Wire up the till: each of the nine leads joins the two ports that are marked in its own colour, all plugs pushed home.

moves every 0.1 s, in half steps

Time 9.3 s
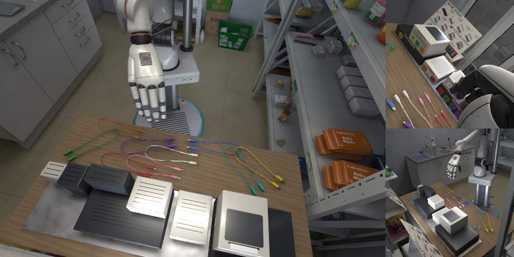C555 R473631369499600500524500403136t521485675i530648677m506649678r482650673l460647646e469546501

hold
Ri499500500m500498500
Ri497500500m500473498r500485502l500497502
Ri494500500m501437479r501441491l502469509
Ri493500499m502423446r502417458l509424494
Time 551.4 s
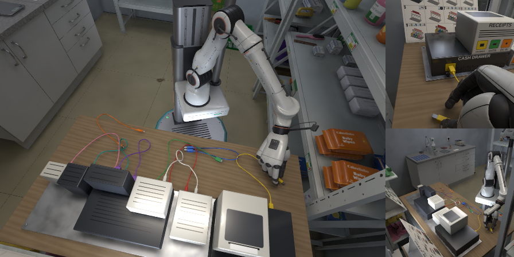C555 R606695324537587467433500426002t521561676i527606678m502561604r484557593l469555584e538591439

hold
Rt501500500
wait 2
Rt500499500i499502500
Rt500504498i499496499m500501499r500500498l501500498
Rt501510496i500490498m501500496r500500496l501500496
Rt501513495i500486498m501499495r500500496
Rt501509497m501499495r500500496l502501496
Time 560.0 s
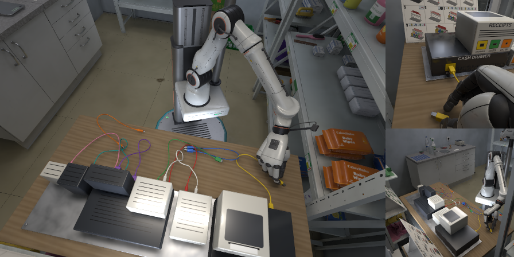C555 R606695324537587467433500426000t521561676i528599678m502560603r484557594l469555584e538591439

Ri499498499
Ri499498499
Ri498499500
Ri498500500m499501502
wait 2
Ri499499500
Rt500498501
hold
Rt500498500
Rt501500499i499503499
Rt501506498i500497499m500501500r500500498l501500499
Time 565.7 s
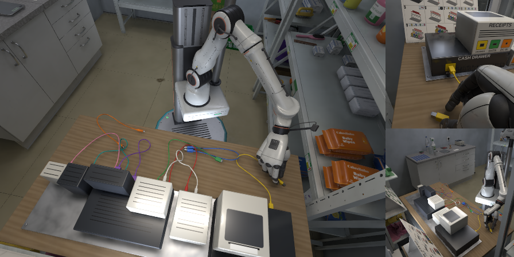C555 R606695324537587467433500426000t522563675i525600678m502559600r485557593l470556584e538591439

Rt501512496i500483497m500501497r500500496l502501496
Rm501500496r500500496l501501496
Ri500490498m501501497r500501496l501501496
Rm500501498r500501496
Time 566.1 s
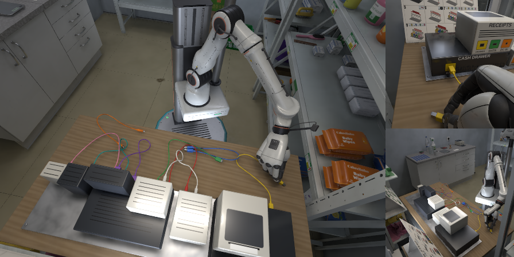C555 R606695324537587467433500426000t522572672i525590676m502558594r485558587l470557578e538591439

Rt500496502i500499500m500501497r500501496l500501497
Rt499491503i499505501m500501498r500501496l500501497
Rt499492503m500503500l500501497
Rt500499501i499500500m499504502r500501499l501500500
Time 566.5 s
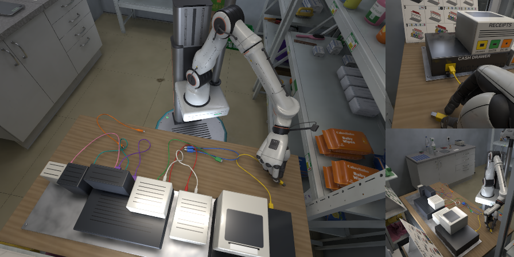C555 R606695324537587467433500426000t522565675i524593677m502560591r485559583l469558575e538591439

Rt501508498i500492498l501500500
Rt501511496i500489497m500502500r499502499l501500499
Rm500502499r499502497l500501498
Rm500502499l500501498
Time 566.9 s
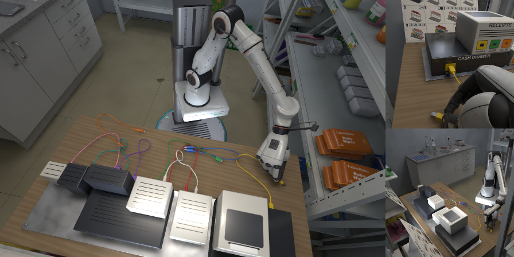C555 R606695324537587467433500426000t522572673i524590676m502562590r484560581l468559574e538591439

Rt500499501i500496500m500501498r500501497l500501497
Rt499491503i499504501m500501498r500501497
Rm500501501r501500500l501499500
Rt499490503i498502502m500499517r501496515l502496513
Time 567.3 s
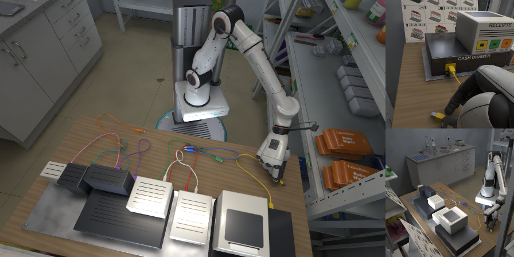C555 R606695324537587467433500426000t521564675i524594677m502563589r485561580l468559573e538591439

Ri499500501
Ri499497500
Ri499492499
Ri499492499m500504506
Ri499493499
Ri499492499m499504505
Ri499493499
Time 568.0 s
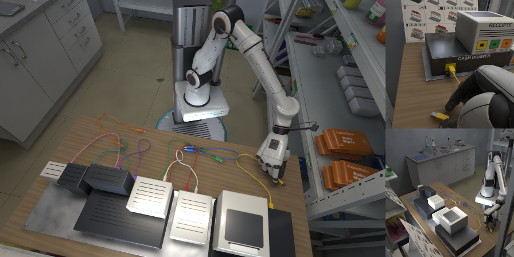C555 R606695324537587467433500426000t521560677i525602679m501558601r485557594l470556585e538591439

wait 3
Ri499498499m500503505r499500500
Rt501504498i500493498m501503503r499500498l501500499
Rt501510496i500487497m501503500r499500496l501500496
Rt501513495i500483497m501501497r500500496
Rt501510496m500500496r500500496l501501496
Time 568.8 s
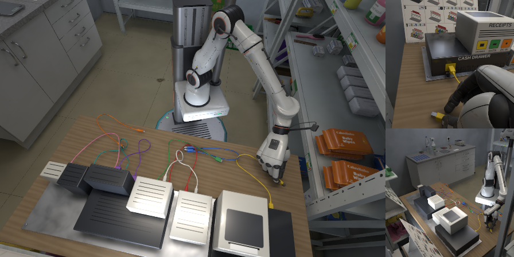C555 R606695324537587467433500426000t522571672i526593677m502559598r485557590l470556581e538591439

Rt501505498i500490498m500500496r500501496l501501496
Rm500501497r500501496
Rt500498501i499499499m500500496r500501496l501501497
Rt499491503i498507501m500500496r500501496l500501497
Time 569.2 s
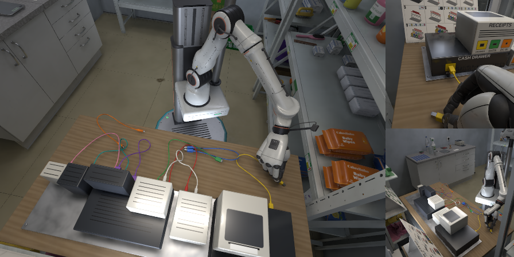C555 R606695324537587467433500426000t522571672i526590676m502559593r485558585l470558577e538591439

Rt499491503m500502499r500501496l500501497
Rt500496502i499502501m500504501r500502498l501500499
Rt501506499i500493499
Rt501511497i500489498m500502500r500502498l501500499
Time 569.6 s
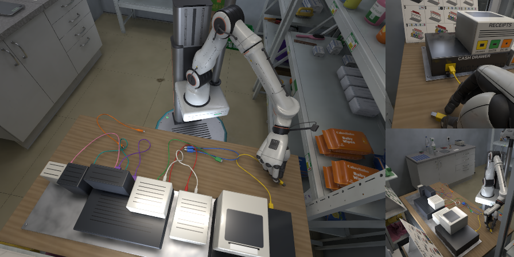C555 R606695324537587467433500426000t522568674i525593677m502562592r485559583l469558575e538591439

Rm500502498l500500498
Ri500492498r499501497l500501498
Rt500499500i500497499m500501498r500501497l500501497
Rt499491503i498504501m500501498r500501497l500501497
